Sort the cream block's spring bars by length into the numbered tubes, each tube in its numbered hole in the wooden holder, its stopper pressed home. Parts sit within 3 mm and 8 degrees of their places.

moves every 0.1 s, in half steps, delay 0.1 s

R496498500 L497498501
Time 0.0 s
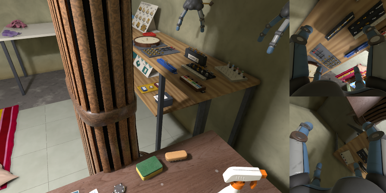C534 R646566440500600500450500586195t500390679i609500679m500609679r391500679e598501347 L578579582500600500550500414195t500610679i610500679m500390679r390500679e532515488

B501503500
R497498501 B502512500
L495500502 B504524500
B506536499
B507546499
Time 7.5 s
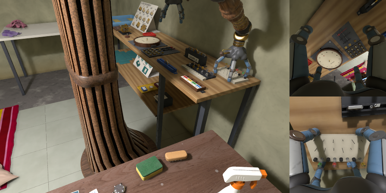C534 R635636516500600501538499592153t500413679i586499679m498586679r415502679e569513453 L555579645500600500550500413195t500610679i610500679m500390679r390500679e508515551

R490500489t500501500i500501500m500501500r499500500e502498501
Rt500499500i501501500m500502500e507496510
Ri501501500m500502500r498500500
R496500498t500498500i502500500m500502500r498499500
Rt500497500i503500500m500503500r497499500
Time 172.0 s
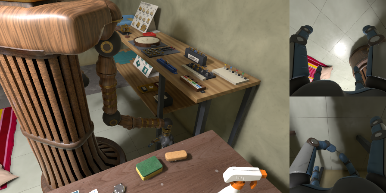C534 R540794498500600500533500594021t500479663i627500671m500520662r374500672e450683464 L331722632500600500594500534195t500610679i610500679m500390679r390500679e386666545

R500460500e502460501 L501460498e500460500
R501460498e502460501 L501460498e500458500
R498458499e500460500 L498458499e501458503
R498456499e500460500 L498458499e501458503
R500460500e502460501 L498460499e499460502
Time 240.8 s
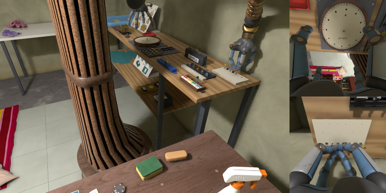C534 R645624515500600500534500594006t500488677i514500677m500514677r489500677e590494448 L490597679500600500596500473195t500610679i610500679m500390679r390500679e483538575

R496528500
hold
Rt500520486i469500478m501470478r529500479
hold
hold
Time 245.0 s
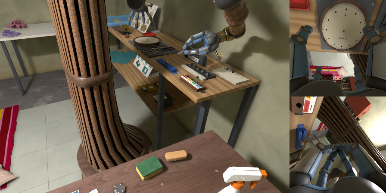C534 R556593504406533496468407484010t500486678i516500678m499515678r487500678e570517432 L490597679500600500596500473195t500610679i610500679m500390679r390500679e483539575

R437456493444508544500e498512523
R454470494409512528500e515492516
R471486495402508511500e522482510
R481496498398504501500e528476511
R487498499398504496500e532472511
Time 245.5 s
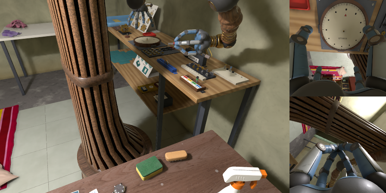C534 R544584502400504495494409541010t500486678i516500678m499515678r487500678e568519435 L490597679500600500596500473195t500610679i610500679m500390679r390500679e483538575

R489498499396504496500e534468512
R489498499396504496500e535466514
R491498500396504496500e535466519
R492498498394504495500e535464523
R498516499404508479500e538452513
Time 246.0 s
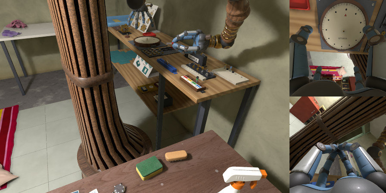C534 R542584502400503495495486599010t500486678i516500678m499515678r487500678e577510437 L490597679500600500596500473195t500610679i610500679m500390679r390500679e483539575

R506544501419512456500e542436500
R526572501448512432500e543426489
R553594500481508414500e539422478
R574600502499504407500e533424478
R586594505505500410500e529428489
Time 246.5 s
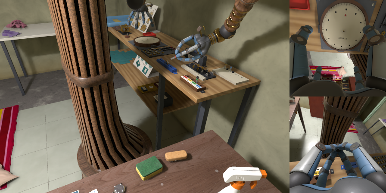C534 R551604502416554495516533593010t500486678i516500678m499515678r487500678e588493436 L490597679500600500596500473195t500610679i610500679m500390679r390500679e483539575

R585576507506500421500e520448494
R570554506506500439500e502482486
R547532504503500460500e490502478
R522512501500500480500e493508488
R504502500501500494500e498504499
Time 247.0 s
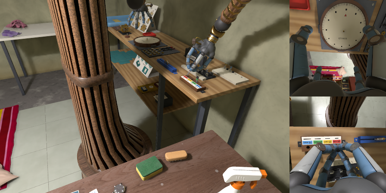C534 R571621503456590498530517594010t500486678i516500678m499515678r487500678e591484432 L490597679500600500596500473195t500610679i610500679m500390679r390500679e483539575

Re499502502
R496498500
hold
hold
hold
R497502501501496498500t500502499r504501498e496512500
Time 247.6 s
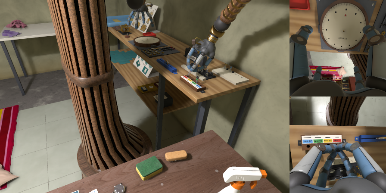C534 R571621503457590498530516594010t500486678i516500678m499515678r487500678e590484431 L490597679500600500596500473195t500610679i610500679m500390679r390500679e483539575

R499506502503494499500i495500498m501496498r503501498e489522495
R499508502504492500500i496500498r502501499e487524494
R499506502504492500500t500501499e486524496
R499502502502494496500i496501498m501497498e488518492
R497500501501498489500r502501499e490512489
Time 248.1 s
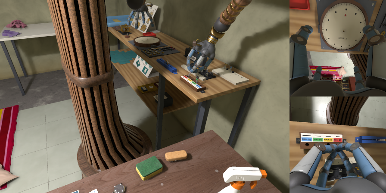C534 R571623504458591498525513596010t500486678i516499678m499516678r486500678e588488429 L490597679500600500596500473195t500610679i610500679m500390679r390500679e483539575

R489498499501500478500t500501500i497501498m501497499e487508476
R481496498501500470500e479510466
R477496498501500465500m501497499e472520465
R478496501502500468500i497501499e477518474
R484498501500502480500
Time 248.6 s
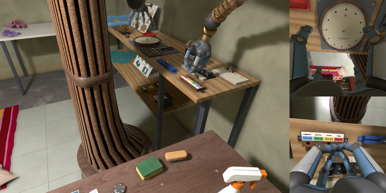C534 R570623503478597499526507596011t500485678i517500678m500516678r486500678e582491421 L490597679500600500596500473195t500610679i610500679m500390679r390500679e483539575

R490498502502502492500r501500500
R493502501503500493500
R494506499502500490500
R493508497502500490500r502500499
R495508497503500493500
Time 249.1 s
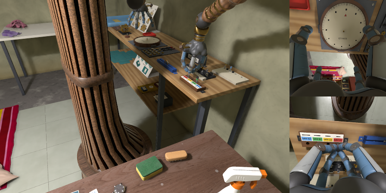C534 R568624503490600501527502596011t500485678i517500678m500516678r486500678e579494418 L490597679500600500596500473195t500610679i610500679m500390679r390500679e483539575

R496506500
R498504499
hold
hold
hold
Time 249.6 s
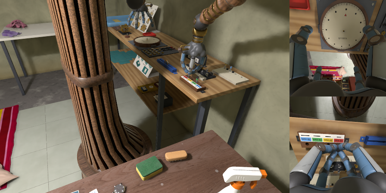C534 R568626503493600503527499596011t500485678i517500678m500516678r486500678e578495416 L490597679500600500596500473195t500610679i610500679m500390679r390500679e483539575

hold
Ri498500499m500499499r501500499
Rt500501500i499500500m500499500r501500500
Rt500499500i501500500m500501500r499500500
Rt500498500i502500500m500502500r498500500
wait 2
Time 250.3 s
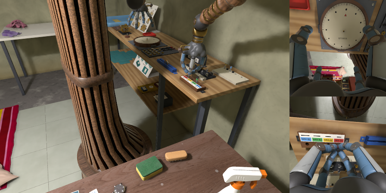C534 R568626503493600503527499596013t500484678i518499678m500517678r485500678e578495416 L490597679500600500596500473195t500610679i610500679m500390679r390500679e483539575

Rt500499500r498500500
R495498502t500498500
Rm500500501r498500501
R495498502
hold
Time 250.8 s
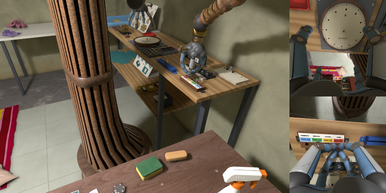C534 R567626503493600502527500596017t500482678i519499678m500518679r482500678e578496416 L490597679500600500596500473195t500610679i610500679m500390679r390500679e483539575

R493498501
hold
hold
hold
hold
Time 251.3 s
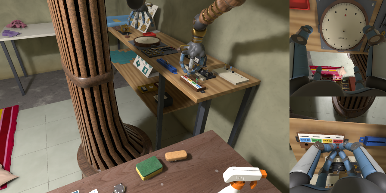C534 R567626503493600502527500596017t500482678i519499678m500518679r482500679e578496417 L490597679500600500596500473195t500610679i610500679m500390679r390500679e483539575

Rt500498500i502501500m500503500r497500500
R496496500
R496490500r498500500
R497484501
R497476501
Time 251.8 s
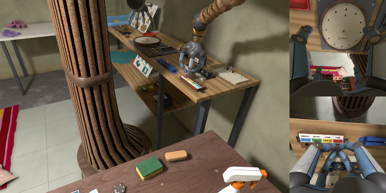C534 R567625503493600502527500596021t500480678i520500678m500521679r479500679e578495416 L490597679500600500596500473195t500610679i610500679m500390679r390500679e483539575

R497468501
R505470503
R520482505
R541492511499500497500
R564498514499502497500e522488528
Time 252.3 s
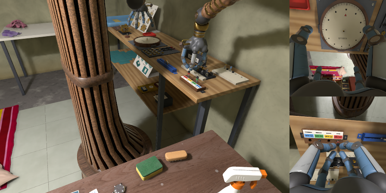C534 R570619504493600502527499596021t500480678i520500678m500521679r479500679e579491415 L490597679500600500596500473195t500610679i610500679m500390679r390500679e483539575

R581500520e528484535
R589498522499502497500e525488536
R591496523500502496500e522490537
R592498521500504496500e522492539
R592498521
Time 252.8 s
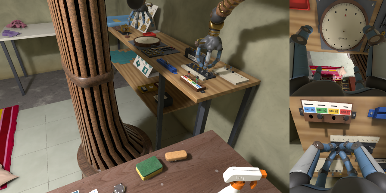C534 R594619510496600502529500596022t500480678i520500678m500521679r479500679e585488423 L490597679500600500596500473195t500610679i610500679m500390679r390500679e483539575

R592496521499502497500
R592496521500502496500
R591498523500502496500e518502551
R591498523500504496500e519502558
R594496522498504495500
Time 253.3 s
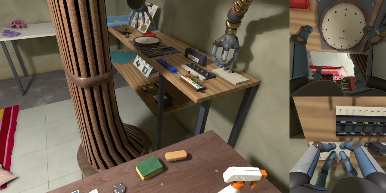C534 R620619515497600501532500595022t500480678i520500678m500521679r479500679e590487434 L490597679500600500596500473195t500610679i610500679m500390679r390500679e483539575

R588500519
R579504519500502496500
R558512514
R526522506
R504522500e500514529
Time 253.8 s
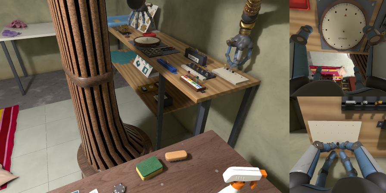C534 R642621520499600500534500594022t500480678i520500678m500521679r479500679e593490448 L490597679500600500596500473195t500610679i610500679m500390679r390500679e483539575

R498508499e501504516
hold
hold
hold
R497508501
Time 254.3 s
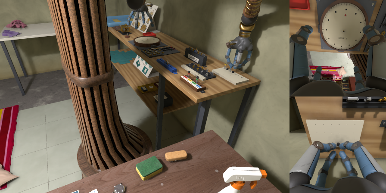C534 R642623520500600500534500594022t500480678i520500678m500521679r479500679e592491450 L490597679500600500596500473195t500610679i610500679m500390679r390500679e483539575

R496520503
R495530502
R495532502
R496526503
R496516503
